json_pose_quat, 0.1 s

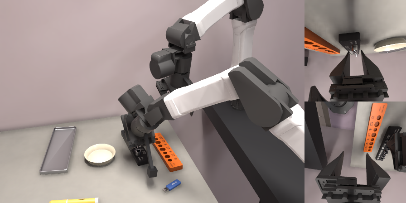R 320 -173 119, 1 -21 -98, 99 15 -2, 66. L 466 -145 33, 17 -72 -67, 97 23 1, 34. Camera 533 616 589, -13 -88 -46, -99 15 0
{"right": {"position": [0.320, -0.173, 0.119], "rotation": [0.071, 0.649, 0.754, -0.078], "gripper": 0.066}, "left": {"position": [0.466, -0.145, 0.033], "rotation": [0.320, 0.569, 0.715, -0.251], "gripper": 0.034}}

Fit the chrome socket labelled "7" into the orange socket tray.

{"left": {"rotation": [0.321, 0.569, 0.715, -0.250], "gripper": 0.032}}
